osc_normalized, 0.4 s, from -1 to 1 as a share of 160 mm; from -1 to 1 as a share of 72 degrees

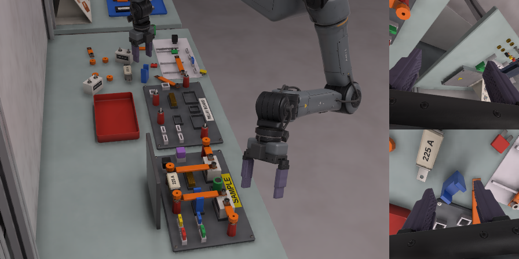R 268 -445 107, 0 0 -100, -96 -30 0, 58. L 363 505 237, 31 41 -86, -26 90 34, 94. Base. Camera 970 1166 1098, -41 -68 -61, -87 49 5

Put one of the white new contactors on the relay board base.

[0.051, -0.569, -0.046, -0.001, -0.001, 0.192, -0.23, 0.000, 0.000, 0.000, 0.000, 0.000, 0.000, -1.00, 0.000, 0.000, 0.000]
